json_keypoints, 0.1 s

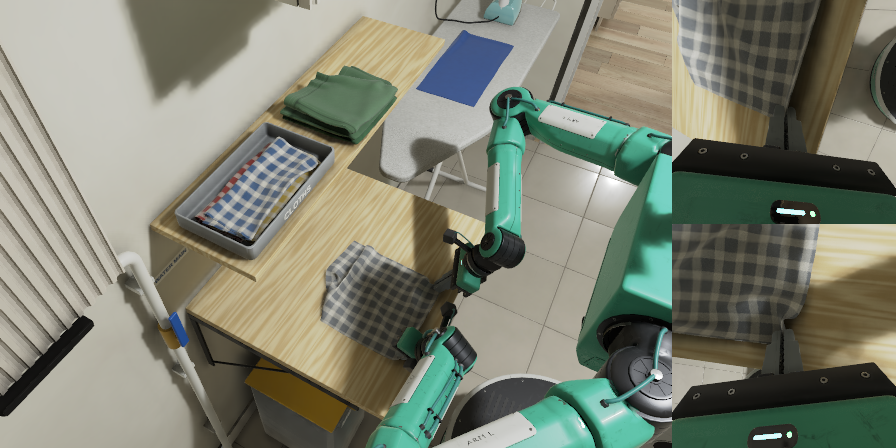R 429 -22 23, 48 14 -86, 27 -96 0, 2. L 430 183 27, 47 -20 -86, -88 -3 -48, 2. Base. Camera 285 716 1110, 32 -55 -77, -87 -50 -1
{"right": {"points": [370.6, -37.9, 126.4, 425.7, -10.8, 22.7, 431.8, -32.4, 22.7]}, "left": {"points": [373.6, 207.5, 129.9, 420.8, 182.9, 21.8, 440.0, 183.6, 32.2]}, "base": [0.0, 0.0, 0.000]}

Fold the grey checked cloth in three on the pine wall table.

{"right": {"points": [367.2, -38.4, 125.6, 422.0, -10.6, 21.8, 428.5, -33.8, 21.8]}, "left": {"points": [365.3, 207.2, 127.5, 415.9, 182.5, 21.1, 433.3, 183.2, 31.1]}}
